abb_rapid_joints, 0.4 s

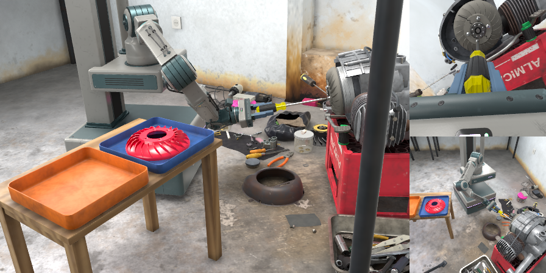R joints 53 104 32 111 -62 -88 -19, 560 -13 336, 98 12 18, 19 -87 -45, 31. Torso joints 125. Base. Camera 746 -1589 952, -25 87 -42, 97 25 -6
MoveAbsJ [53.0,104.1,32.3,111.2,-61.6,-87.9,-18.8], vmax, fine, tool0;
g_MoveTo 30.8;
Set_torso [125.5];
Set_base [0.0,0.0,0.0];

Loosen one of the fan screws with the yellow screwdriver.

MoveAbsJ [59.1,107.8,36.1,111.3,-65.9,-80.9,35.2], vmax, fine, tool0;
g_MoveTo 21.0;
Set_torso [123.9];
